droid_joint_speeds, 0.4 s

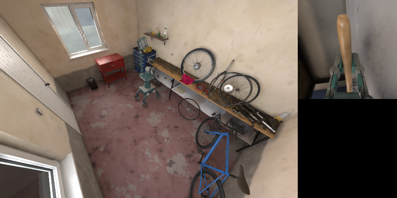R joints -27 110 58 -148 73 84, 611 189 483, 99 -6 -11, -11 0 -99, 12. Base. Camera -1279 -1690 2279, 42 53 -74, 79 -61 0

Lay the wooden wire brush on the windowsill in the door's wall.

[0.00, -0.21, 0.30, -0.01, 0.08, 0.05, 1.00, 0.000, 0.000, 0.000]
